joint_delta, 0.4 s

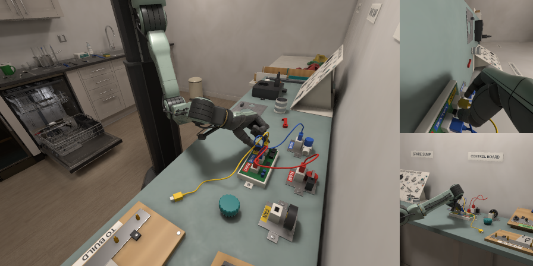R joints 9 23 94 60 -93 -124, 691 108 60, 71 35 -61, -42 91 3, 19, tips 19 30 149, 20 84 150, 8 52 84, -13 49 75. Torso joints 612. Base. Camera 1008 -336 459, -72 42 -56, 54 84 -6

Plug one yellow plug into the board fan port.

R505497523485488533503t501497500i500500500m499501505r500500504 B500500500
